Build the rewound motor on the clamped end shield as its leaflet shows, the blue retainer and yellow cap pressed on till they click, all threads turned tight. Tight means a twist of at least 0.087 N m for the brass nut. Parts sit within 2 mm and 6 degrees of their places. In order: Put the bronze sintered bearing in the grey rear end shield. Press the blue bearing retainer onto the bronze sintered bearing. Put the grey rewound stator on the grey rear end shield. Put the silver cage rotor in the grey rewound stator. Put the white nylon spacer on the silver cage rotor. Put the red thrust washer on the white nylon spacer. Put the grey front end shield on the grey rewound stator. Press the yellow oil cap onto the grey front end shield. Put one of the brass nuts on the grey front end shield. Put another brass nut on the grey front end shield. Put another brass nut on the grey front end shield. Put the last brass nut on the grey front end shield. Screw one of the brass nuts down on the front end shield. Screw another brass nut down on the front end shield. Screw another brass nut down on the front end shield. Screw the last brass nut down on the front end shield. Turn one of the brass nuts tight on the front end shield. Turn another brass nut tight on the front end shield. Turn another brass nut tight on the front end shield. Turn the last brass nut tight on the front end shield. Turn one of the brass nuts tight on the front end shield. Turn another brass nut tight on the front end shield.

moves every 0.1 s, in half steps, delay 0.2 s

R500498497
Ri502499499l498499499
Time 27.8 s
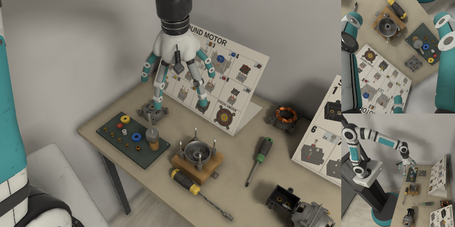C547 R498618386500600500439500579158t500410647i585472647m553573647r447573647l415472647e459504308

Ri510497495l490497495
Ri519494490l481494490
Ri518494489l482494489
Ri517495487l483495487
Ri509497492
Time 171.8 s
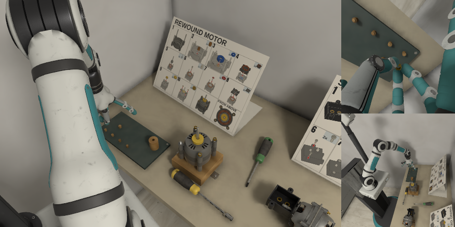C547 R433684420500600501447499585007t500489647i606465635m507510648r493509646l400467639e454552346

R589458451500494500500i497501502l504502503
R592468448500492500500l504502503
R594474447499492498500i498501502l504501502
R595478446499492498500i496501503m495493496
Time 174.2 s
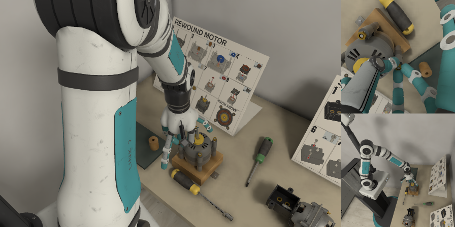C547 R498673383500600500433500574008t500489647i595469643m507510648r493510647l406469643e481532320

Rt500499500m501501500r500501500
Rt500496500m502502500r498503500
Rt500495500m502503500r498504499
R500500497t500495501r498502500
Rt500496501r499500500
Rt500496501r501499500
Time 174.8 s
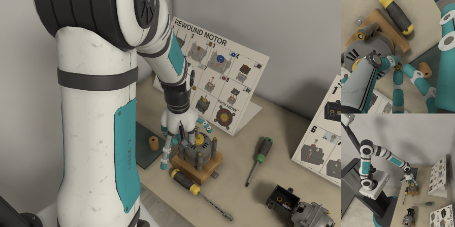C547 R498674383500600500433500574015t500486646i595469643m510513648r491513646l406469643e481532320

hold
Rt500496502r501499500
hold
Rt500496502
R502496499t500496502
R502474499
R502450499t500497502
R500432497t500501499i507498495m500499499l492498495
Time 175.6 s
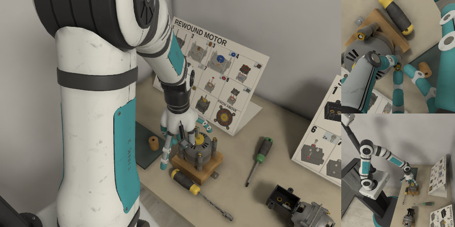C547 R498673383500600500433500574016t500484647i595469643m510514648r491512647l406469643e481532320

R499424496t500503499i509497494m499499499l487496492
R499432498i510497493m499498499l486496490
R499448498t500502499i510497492l489497492
R500472497i508497493l493498494
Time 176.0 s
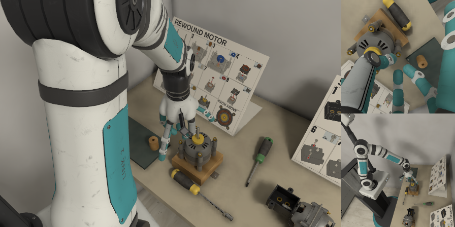C547 R498660383500600500433500574017t500483647i600467640m510514647r491512647l400467639e478528310

Ri507498494
R502498499l498499498
hold
hold
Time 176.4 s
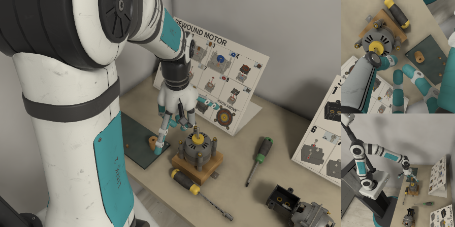C547 R498653383500600500433500574014t500485647i611464631m509512647r491512647l389464630e477527305

Rt500489504m506509504r494509504
Rt500465508m520528508r479528508
Rt500443504m530542505r469542505
Rt500446498m535549496r464549496
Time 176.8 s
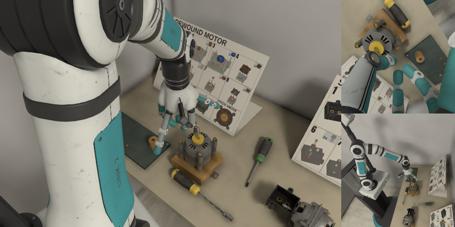C547 R498653383500600500433500574019t500482648i613464629m510514648r490514648l387463629e477527306

Rt500459492m526536492r474536492
hold
Rt500490496
hold
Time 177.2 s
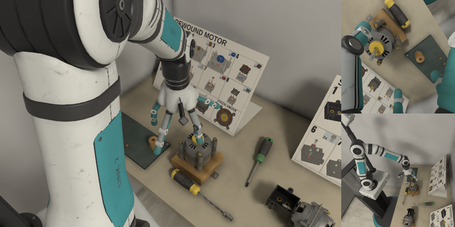C547 R498653383500600500433500574145t500418650i613464629m547564650r453565650l387463629e477527306

hold
R515498503500466500500t500507500m499499500r501499500
R533498509500432500500t500512500m497496500r503496500
R541500513500418500500t500513500m495493500r505493500
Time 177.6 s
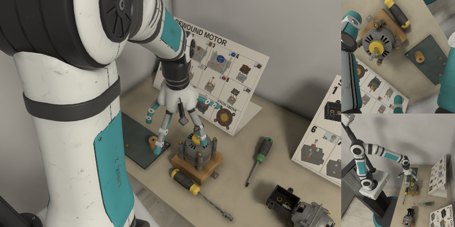C547 R498653383500600500433500574158t500409646i613464629m552572647r447572647l387463629e477527306

R541504513500414500500t500510500m494492500r506492500
R539524510502422499500t500507500m494492500r506492500
R532548508502438499500t500505500m494492500r506492500
R515566503500464500500t500504500m495493500r503497500
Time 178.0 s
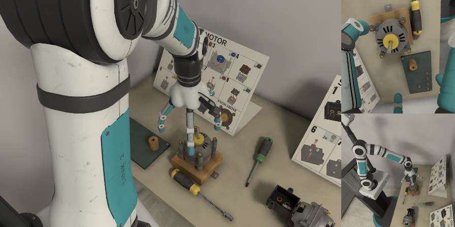C547 R506653386500600500403500524142t500423647i613464629m547565647r453565647l387463629e480528309

R504574499t500505500m498497500r503496500
R500562497t500499500r500499500
R497544497502500499500t500499501i498500501m498497500r503495500l503501503
R482522494t500498500i500499500m500499500r500499500l499500500
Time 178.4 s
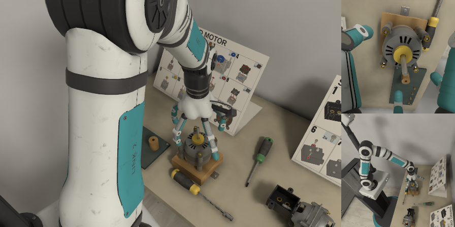C547 R510667387499600499400499494125t500430647i613464629m541557647r458558647l387463629e485533319

R472504492t500503500m499499500r501498500
R486498486i501500499m499499500r501499500l500500499
R506498479t500506500i497501503m497495500r504496500l503501502
R504498473t500507500i494502505m497495500r504495500l505502504
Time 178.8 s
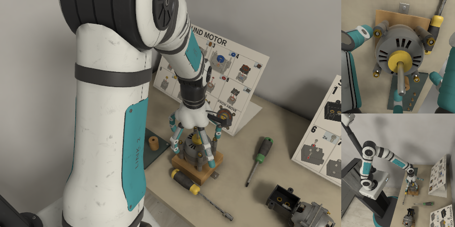C547 R507674387500600500400500494123t500429647i613463629m540555647r459556647l387463629e485534323

R496498470t500502500i501500499m501501500r499501500l496499496
R504500476l495498496
R518498490t500507501r498503500l495498496
R515498516t500506500l496499496
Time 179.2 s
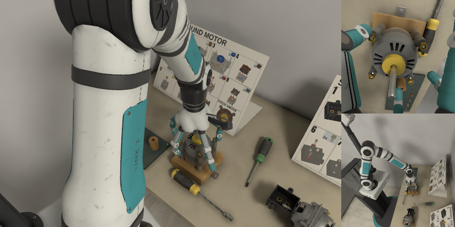C547 R508673383500600500400500493119t500426646i609464633m538552647r462552647l395466636e485533320

R502498534t500502500l497499497
R483500524t500499500l496499496
R474498503l496499496
R487496487l496499496
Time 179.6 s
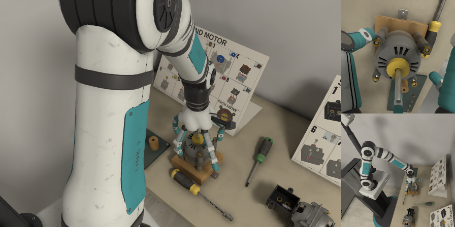C547 R510673386500600500400500494118t500433647i612463629m540555647r460555647l391465632e486534322

R505498478
R504500473l498499498
R496500470l498499498
R505498475t500506500l497499497
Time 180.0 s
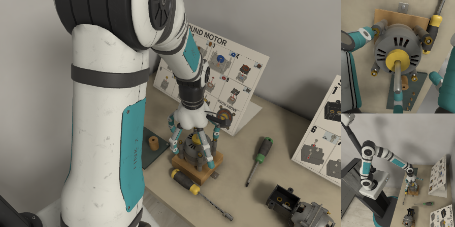C547 R508673386500600501400500493120t500431647i613463629m540555647r460555647l389464631e485534322

R520498489t500509501
R517498517t500507500
R502500534t500501500
R483500524t500498500
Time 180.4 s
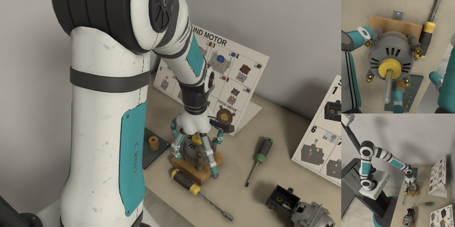C547 R510673381500600500400500494119t500432647i613463629m540555647r460555647l389464631e486533320

R474498503
R487496487
R505496478
R503500472
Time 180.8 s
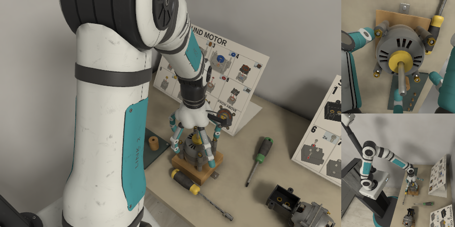C547 R507674387500600500400500494119t500432647i613463629m540555647r460555647l389464631e485534323

R496500470t500502500
R505498478
R518498490t500509501
R515498516
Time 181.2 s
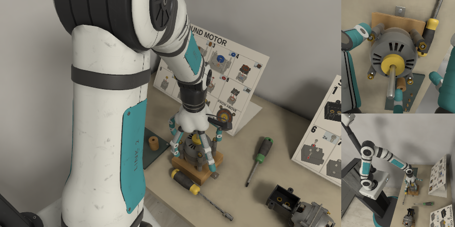C547 R508673383500600500400500493124t500425646i613463629m540555647r460555647l389464631e485533320

R502500534t500502500
R483500524t500499500
R474498503
R489496486
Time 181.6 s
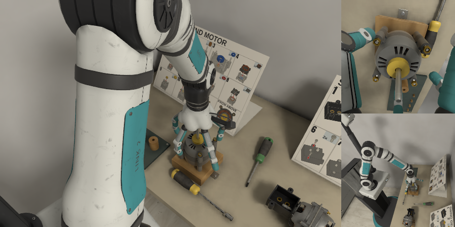C547 R510674386500600500400500494118t500434647i613463629m540555647r460555647l389464631e486534322

R505498478
R504500473t500499500
R498500468
R505498475t500505500
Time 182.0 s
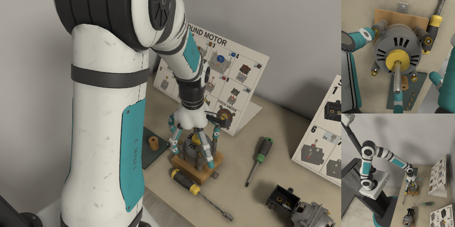C547 R508673386500600501400500493120t500432647i613463629m540555647r460555647l389464631e485534322

R518498490t500508500
R517498517t500506500
R502500534t500502500
R482500522t500499501
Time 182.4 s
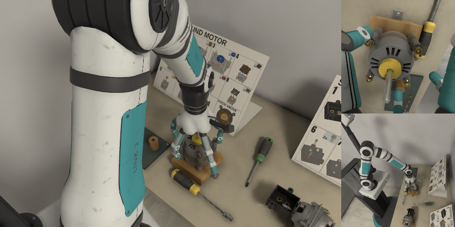C547 R509673382500600500400500494120t500431646i613463629m540555647r460555647l389464631e485533320

R473498501t500499500
R487496487t500499500
R505498478
R506500472
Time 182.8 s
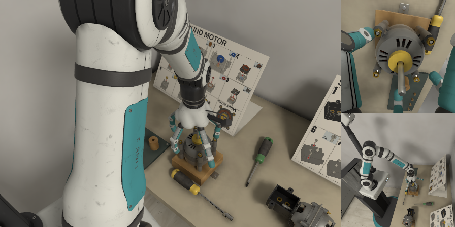C547 R507674387500600500400500494120t500432647i613463629m540555647r460555647l389464631e485534323

R498500468
R507498477t500506501
R518498490t500508501
R515498516t500507501
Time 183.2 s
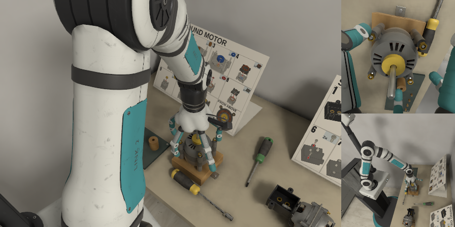C547 R508674383500600500400500493124t500426646i613463629m540555647r460555647l389464631e485533320

R502500534t500501500
R483500524
R473498501
R486498486t500499500
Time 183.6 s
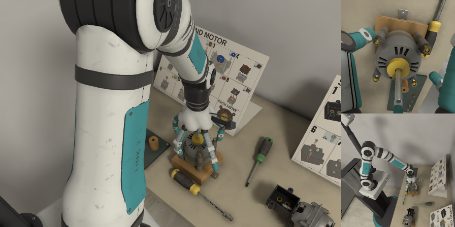C547 R510674386500600500400500494118t500434647i613463629m540555647r460555647l388464631e486534322

R505498478
R504500473
R498500468
R507498474t500505500
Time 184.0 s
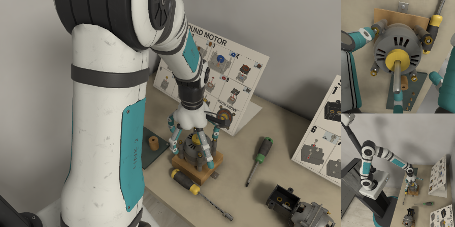C547 R507673386500600501400500493120t500432647i613463629m540555647r460555647l388464630e485534322

R520498489t500509500
R515500516t500507500
R502500534t500502500
R483500524t500499501
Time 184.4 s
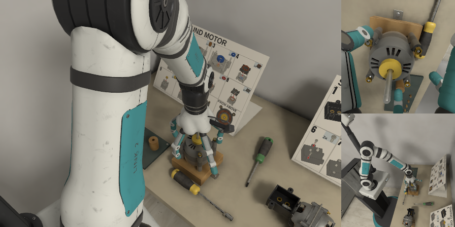C547 R510673382500600500400500494120t500431646i613463629m540555647r460555647l388464630e486533320

R474498500
R487496484t500499500
R504498479
R504500473
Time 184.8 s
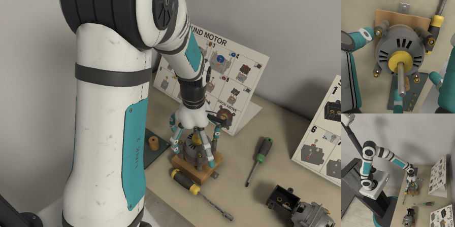C547 R507674387500600500400500494120t500432647i613463629m540555647r460555647l388464630e485534323

R497498471t500504500
R505498478
R520500489t500509501
R515500516t500508501
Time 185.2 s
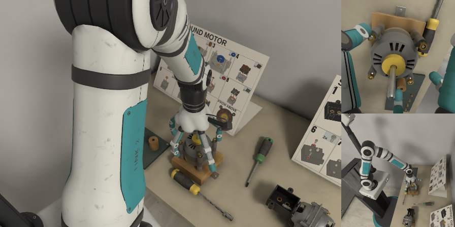C547 R508674383500600500400500493124t500425646i613463629m540555647r460555647l388464630e485533320

R505498535t500503500
R499498524t500499500
R499498506
Rt500498500
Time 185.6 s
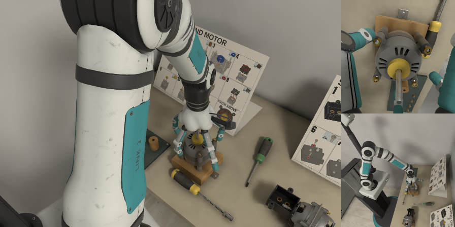C547 R510674386500600500400500494118t500434647i613463629m540555647r460555647l388464630e486534323

hold
R497498497
R483498495
R475500492
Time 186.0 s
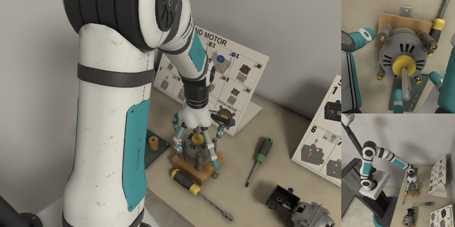C547 R510674387500600500400500494119t500433647i613463629m540555647r460555647l388464630e486535323

R486498486
R501498479
R503500475
R497498474t500505501
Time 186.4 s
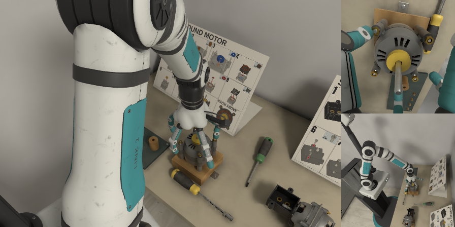C547 R507674386500600500400500494121t500429646i613463629m540555647r460555647l388464630e485534322

R506498479t500508501
R520500489t500510501
R516500513t500508500
R501498533
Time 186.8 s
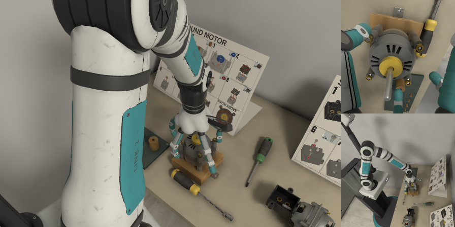C547 R508674382500600500400500494122t500428647i613463629m540555647r460555647l388464630e485533320

R483498524t500499500
R474498500
R487498484t500498500
R502498477t500499500
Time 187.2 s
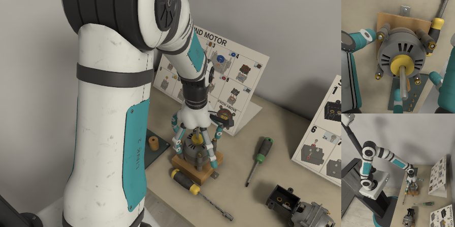C547 R509674387500600500400500494118t500435647i613463629m540555647r460555647l388464630e486535323

R503500475
R499500473
R507500477t500506500
R520500486t500509501
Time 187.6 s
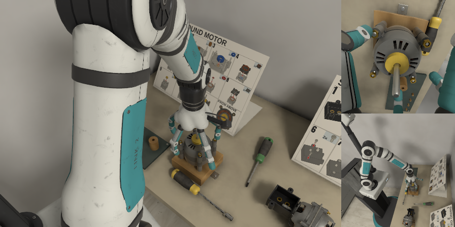C547 R508674385500600500400500492123t500427646i613463629m540555647r460555647l388464630e485534321

R516498513t500508500
R502498534t500503500
R483500524t500499500
R474498500
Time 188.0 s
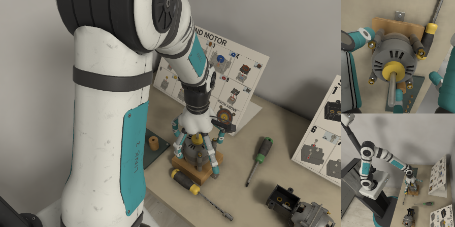C547 R510674383500600500400500494118t500433647i613463629m540555647r460555647l388464630e486534321

R486496483
R502498477
R503500475
R497500474
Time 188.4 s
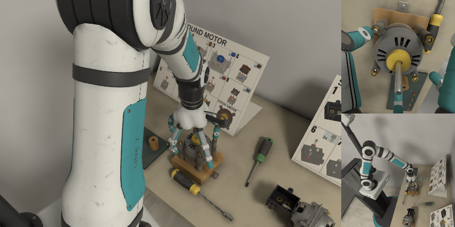C547 R507674386500600500400500493121t500430646i613463629m540555647r460555647l388464630e485534322

R506500479t500507501
R520498489t500510501
R516498513t500509501
R502500532t500503500
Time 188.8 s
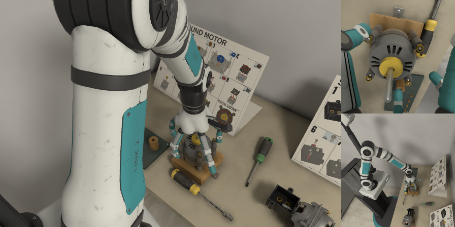C547 R508674382500600500400500493122t500428646i613463629m540555647r460555647l388464630e485533320

R485500523t500499500
R474498500
R485496484t500498500
R501498479
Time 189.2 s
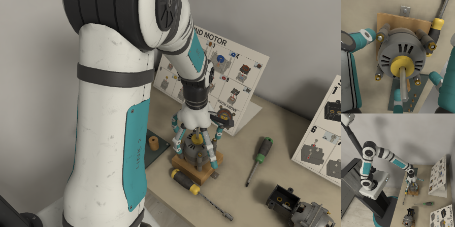C547 R509674387500600500400500494118t500434647i613463629m540555647r460555647l388464630e486535323

R503500475
R497498474t500505500
R508498478t500508500
R520500486t500510501
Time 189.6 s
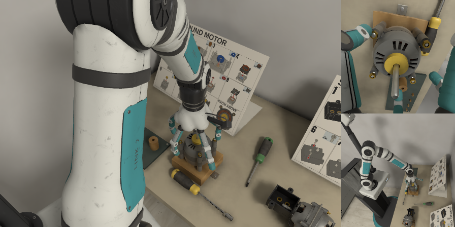C547 R508674384500600500400500493123t500426646i613463629m540555647r460555647l388464630e485534321

R516500513t500508501
R502498534t500503500
R483498524t500499500
R473498499
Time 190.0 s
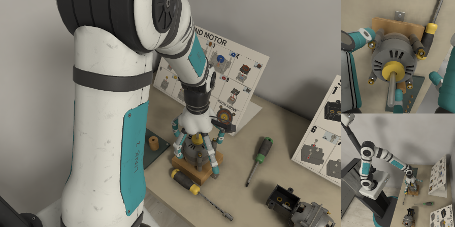C547 R510674383500600500400500494118t500434647i613463629m540555647r460555647l388464630e486534321

R486498483t500498500
R502498477
R503500475
R497498474
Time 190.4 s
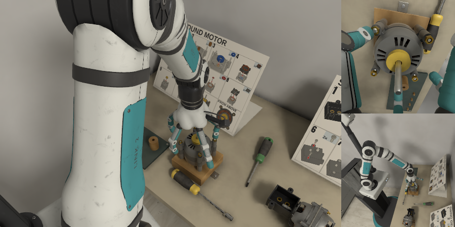C547 R507674386500600500400500493121t500430647i613463629m540555647r460555647l388464630e485534322

R508500478t500507501
R520500486t500510501
R516498513t500508501
R502498534t500503500
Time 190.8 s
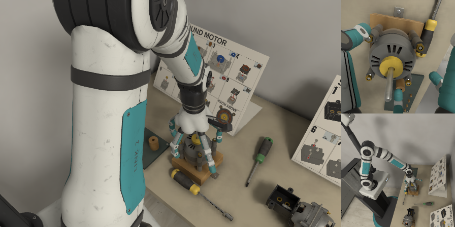C547 R508674382500600500400500493122t500428646i613463629m540555647r460555647l388464630e485533320

R483500524t500499500
R473498499
R486496483t500498500
R502498477
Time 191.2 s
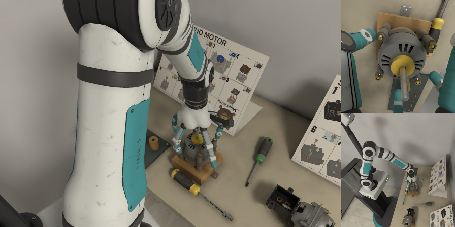C547 R509674387500600500400500494118t500434647i613463629m540555647r460555647l388464630e486535323

R503500475
R497498474t500504500
R508500478t500507500
R520500486t500510501
